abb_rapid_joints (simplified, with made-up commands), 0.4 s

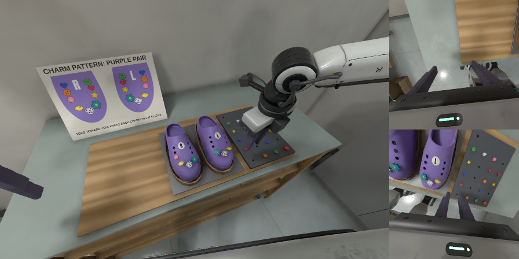R joints 122 49 -124 124 -85 73 46, 395 -228 953, 11 -7 -99, 39 -92 11, 26. L joints 107 94 -86 135 -75 106 -124, 271 368 1022, 0 0 -100, 22 -98 0, 110. Torso joints 369. Base. Head -7 49. Camera 147 -10 1335, 65 -8 -76, -12 -99 0
T_ROB_R: MoveAbsJ [122.4,49.3,-124.1,124.4,-84.8,73.5,46.0], v10, fine, tool0;
T_ROB_R: g_MoveTo 26.4;
T_ROB_L: MoveAbsJ [106.9,93.9,-85.5,135.2,-75.3,105.6,-123.9], v10, fine, tool0;
T_ROB_L: g_MoveTo 109.8;
Set_torso [369.0];
Set_base [0.0,0.0,0.0];
Set_head [-7.0,49.2];

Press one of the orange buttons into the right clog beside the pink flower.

T_ROB_R: MoveAbsJ [112.6,62.9,-123.4,116.8,-88.5,74.1,36.3], v300, fine, tool0;
T_ROB_L: MoveAbsJ [106.9,93.8,-85.5,135.2,-75.3,105.7,-123.9], v10, fine, tool0;
